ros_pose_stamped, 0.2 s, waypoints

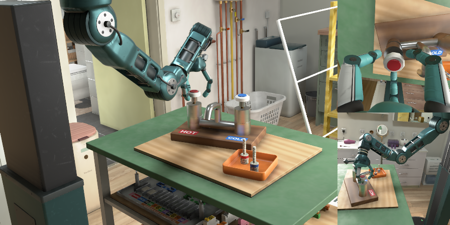R 589 148 177, 0 0 -100, -31 -95 0, 65, tips 0 -41 152, 35 20 152, -36 21 152. Base. Camera -512 -925 631, 63 70 -32, 73 -68 -6
pose: {position: {x: 0.5887, y: 0.1477, z: 0.1767}, orientation: {x: 0.988, y: -0.157, z: 0.001, w: 0.000}}
gripper: {position: 0.0651}
thumb: {thumb_x: 0.0000, thumb_y: -0.0407, thumb_z: 0.1523}
index: {index_x: 0.0351, index_y: 0.0203, index_z: 0.1523}
middle: {middle_x: -0.0357, middle_y: 0.0206, middle_z: 0.1524}
base: {forward: 0.0000, left: 0.0000, turn_left: 0.000}

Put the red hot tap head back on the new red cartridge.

pose: {position: {x: 0.5867, y: 0.1470, z: 0.2227}, orientation: {x: 0.975, y: -0.219, z: 0.027, w: -0.022}}
gripper: {position: 0.0659}
thumb: {thumb_x: 0.0000, thumb_y: -0.0411, thumb_z: 0.1523}
index: {index_x: 0.0350, index_y: 0.0203, index_z: 0.1522}
middle: {middle_x: -0.0362, middle_y: 0.0213, middle_z: 0.1523}
